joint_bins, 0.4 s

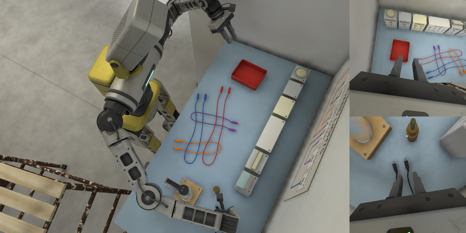R joints 69 41 -76 49 -93 87 -131, 524 -356 63, -15 14 -98, 68 73 0, 27. L joints -23 58 54 139 -97 92 7, 334 360 285, 59 -19 -79, -31 -95 0, 27. Torso joints 471. Base. Camera 525 -426 1274, -27 32 -91, 92 37 -14

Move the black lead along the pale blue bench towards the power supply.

122 129 127 136 127 122 132 55 128 128 128 128 128 128 128 62 128 128 128 128
